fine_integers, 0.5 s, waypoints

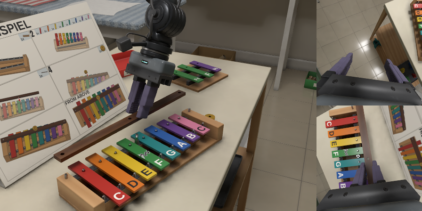R 560 -372 87, 42 3 -91, 9 -100 1, 21. L 457 93 164, 39 -15 -91, -26 -96 5, 94. Base. Camera 1030 160 474, -63 -62 -47, -71 70 2
55981,-37196,8749,-30520,-1381,-6720,2077,45652,9350,16423,29445,-3680,6351,9400,0,0,0

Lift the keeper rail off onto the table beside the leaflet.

53403,-43987,4356,-30216,-2599,-6671,20,45650,9343,16420,29451,-3680,6353,9400,1,-2,0
